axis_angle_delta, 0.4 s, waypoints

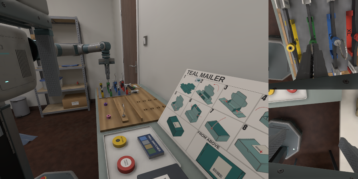R 456 -392 277, 0 0 -100, 0 -100 0, 128. L 441 506 136, 0 0 -100, 97 24 0, 3. Base. Camera 612 -589 352, 5 96 -29, 100 -6 -3

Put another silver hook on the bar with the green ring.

right position: 0.0 0.0 0.0; rotation: 0.19 0.98 -0.05 0.1
left position: 0.0 0.0 -0.5; rotation: 0.96 -0.21 -0.17 0.1; gripper: 0.0
base: 0.0 0.0 0.0
